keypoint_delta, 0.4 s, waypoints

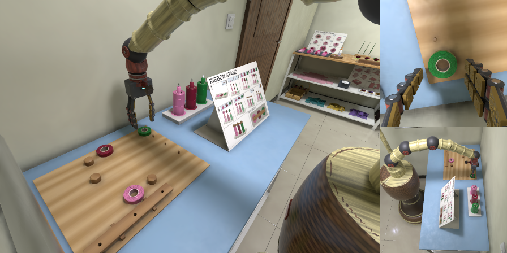R -178 411 650, 0 100 0, -75 0 -66, 70. Base. Camera 1262, 3 55 83, 100 -5 0

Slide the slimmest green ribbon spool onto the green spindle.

R502536502500500499500500499 B500500500
